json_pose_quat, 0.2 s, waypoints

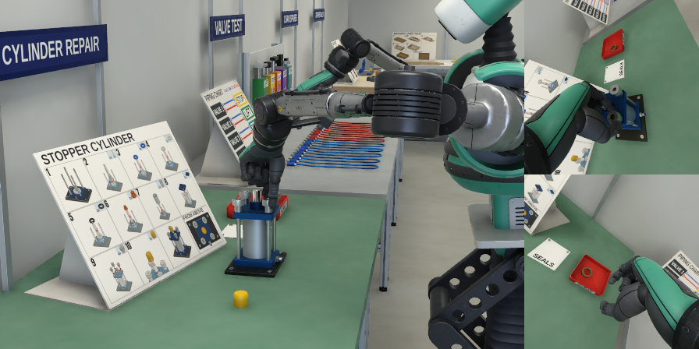R 443 -291 231, 0 0 -100, 100 -1 0, 22, tips 15 22 124, 15 73 126, 7 44 74, -10 40 66, -21 39 59. L 461 129 146, 0 1 -100, -42 91 1, 8, tips 17 -31 124, 15 -64 125, 6 -44 63, -10 -41 57, -22 -41 52. Base. Camera 178 1563 525, 20 -96 -22, -98 -20 0
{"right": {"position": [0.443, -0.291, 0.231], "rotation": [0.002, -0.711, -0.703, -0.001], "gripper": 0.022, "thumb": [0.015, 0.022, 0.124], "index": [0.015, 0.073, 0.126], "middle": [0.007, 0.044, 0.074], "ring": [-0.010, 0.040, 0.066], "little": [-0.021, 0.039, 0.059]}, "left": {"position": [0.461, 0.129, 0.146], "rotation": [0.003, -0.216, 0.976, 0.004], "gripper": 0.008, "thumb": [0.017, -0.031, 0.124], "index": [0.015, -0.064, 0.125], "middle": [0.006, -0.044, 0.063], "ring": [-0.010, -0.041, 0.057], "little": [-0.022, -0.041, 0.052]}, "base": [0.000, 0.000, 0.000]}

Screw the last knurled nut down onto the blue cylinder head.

{"right": {"position": [0.444, -0.291, 0.231], "rotation": [0.002, -0.711, -0.703, 0.000], "thumb": [0.015, 0.021, 0.124], "index": [0.015, 0.072, 0.126], "middle": [0.006, 0.044, 0.074], "ring": [-0.010, 0.041, 0.065], "little": [-0.021, 0.040, 0.058]}, "left": {"position": [0.463, 0.129, 0.147], "rotation": [-0.001, 0.002, 1.000, 0.004], "gripper": 0.000, "thumb": [0.015, -0.045, 0.119], "index": [0.017, -0.049, 0.121], "ring": [-0.010, -0.042, 0.056], "little": [-0.021, -0.041, 0.052]}}
